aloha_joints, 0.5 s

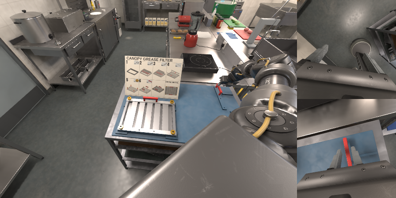R joints 70 81 -121 43 -17 20 -59, 358 -917 93, 38 -33 -87, -66 -75 0, 30. L joints -28 125 23 116 -67 23 136, 418 475 326, 0 0 -100, 0 -100 0, 110. Torso joints 906. Base. Head -35 48. Camera 115 -45 700, 55 -38 -74, -57 -82 0
[-0.493, 2.176, 0.401, 2.023, -1.174, 0.394, 2.368, 1.00, 1.221, 1.408, -2.119, 0.750, -0.299, 0.340, -1.033, 0.27, 0.906, 0.000, 0.000, 0.000, -0.611, 0.837]

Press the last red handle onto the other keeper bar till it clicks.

[-0.491, 2.175, 0.401, 2.024, -1.175, 0.394, 2.368, 1.00, 1.035, 1.330, -2.093, 0.640, -0.160, 0.392, -0.908, 0.27, 0.906, 0.000, 0.000, 0.000, -0.611, 0.837]
